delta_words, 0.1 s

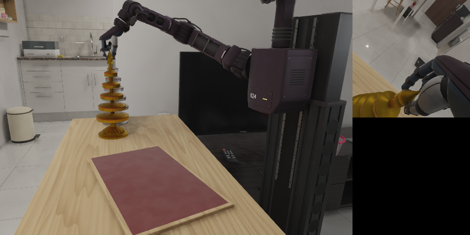R -260 51 1036, 0 100 0, -96 0 -27, 6, tips 2 25 105, 21 50 106, 6 38 59, -8 35 53, -18 34 48. Base. Camera 372, 1 27 96, 100 -2 0

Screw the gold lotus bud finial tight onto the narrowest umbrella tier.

R down 1 away 1 tipaway 0 close 6t515514497i497486494m500500499r500500499l500500500 B500500500
